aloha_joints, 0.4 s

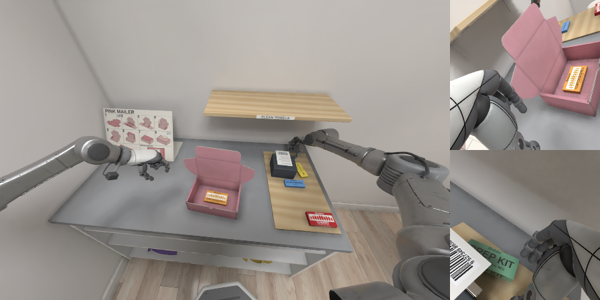R joints 48 60 -60 63 85 -33 13, 753 -502 48, 0 21 -98, 100 -2 0, 62, tips 12 12 134, 25 90 135, 7 90 135, -11 91 131. L joints 39 67 -41 105 -90 52 157, 556 212 192, 5 -7 -100, -53 84 -8, 30, tips 13 -19 134, 16 -83 135, 6 -47 80, -11 -43 71. Torso joints 777. Base. Head -7 42. Camera 139 -11 682, 73 -9 -68, -12 -99 0
[0.674, 1.176, -0.711, 1.836, -1.568, 0.902, 2.735, 0.29, 0.013, -0.019, 0.134, 0.016, -0.083, 0.135, 0.006, -0.047, 0.080, -0.011, -0.043, 0.071, 0.830, 1.046, -1.047, 1.107, 1.483, -0.579, 0.234, 0.60, 0.012, 0.012, 0.134, 0.025, 0.090, 0.135, 0.007, 0.090, 0.135, -0.011, 0.091, 0.131, 0.777, 0.000, 0.000, 0.000, -0.120, 0.739]

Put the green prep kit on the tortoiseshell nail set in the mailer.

[0.674, 1.176, -0.711, 1.836, -1.568, 0.902, 2.735, 0.29, 0.013, -0.019, 0.134, 0.016, -0.083, 0.135, 0.006, -0.047, 0.080, -0.011, -0.043, 0.072, 0.829, 1.048, -1.049, 1.116, 1.472, -0.577, 0.247, 0.59, 0.012, 0.012, 0.134, 0.025, 0.090, 0.135, 0.006, 0.090, 0.135, -0.011, 0.091, 0.131, 0.777, 0.000, 0.000, 0.000, -0.117, 0.740]
